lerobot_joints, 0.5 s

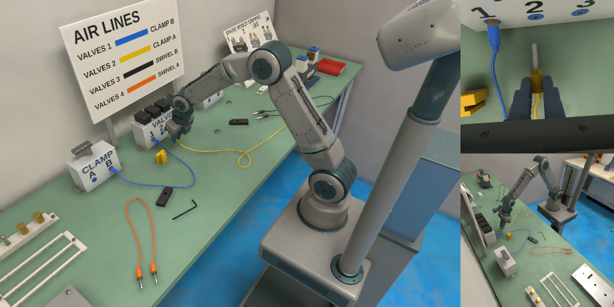R joints 0 33 6 97 -11 30 14, 670 39 48, 36 -1 -93, -2 -100 0, 12. Torso joints 455. Base. Camera -60 691 810, 43 -61 -66, -82 -58 0
{"j1.pos": 0.1, "j2.pos": 33.3, "j3.pos": 6.1, "j4.pos": 96.8, "j5.pos": -10.7, "j6.pos": 29.7, "j7.pos": 13.6, "grip.pos": 11, "t1.pos": 454.5, "forward.pos": 0.0, "left.pos": 0.0, "turn_left.pos": 0.0}

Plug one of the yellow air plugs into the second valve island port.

{"j1.pos": 0.8, "j2.pos": 37.0, "j3.pos": 6.4, "j4.pos": 90.7, "j5.pos": -10.4, "j6.pos": 32.1, "j7.pos": 12.4, "grip.pos": 0, "t1.pos": 454.5, "forward.pos": 0.0, "left.pos": 0.0, "turn_left.pos": 0.0}
